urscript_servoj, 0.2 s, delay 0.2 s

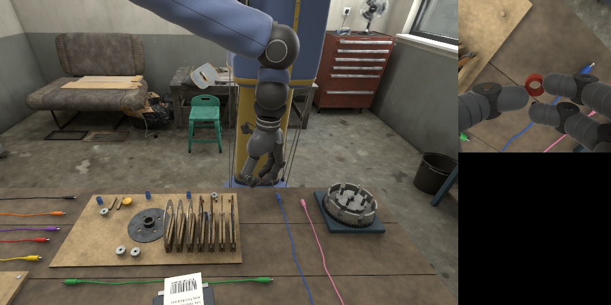R joints 102 29 -114 110 -70 3 38, 706 -104 122, 1 0 -100, -65 76 -1, 5, tips 0 -17 159, 15 16 161, -15 5 159. Torso joints 733. Base. Camera 1228 -190 579, -82 -1 -57, -2 100 1
servoj([1.7822, 0.5107, -1.9916, 1.9152, -1.2179, 0.0545, 0.6677])
rq_move(246)
set_thumb([0.000, -0.017, 0.159])
set_index([0.015, 0.016, 0.161])
set_middle([-0.015, 0.005, 0.159])
set_torso([0.733])
set_base([0.000, 0.000, 0.0000])

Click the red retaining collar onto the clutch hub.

servoj([1.7787, 0.3435, -1.9571, 1.8403, -1.2162, 0.0953, 0.6192])
rq_move(255)
set_thumb([0.000, -0.014, 0.157])
set_index([0.015, 0.011, 0.158])
set_middle([-0.015, 0.005, 0.158])
set_torso([0.732])
set_base([0.000, 0.000, -0.0001])
